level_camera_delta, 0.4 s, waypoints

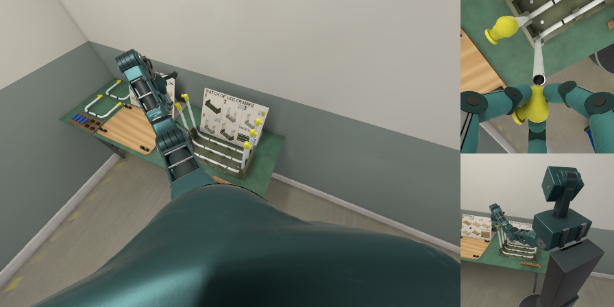R -293 495 518, 0 100 0, 9 0 -100, 15, tips 0 -15 152, 13 8 152, -15 8 152. Base. Camera 899, 0 87 49, 100 0 0

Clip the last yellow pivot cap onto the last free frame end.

R504515500500500500486t500520489i475486483m526485482 B500500500
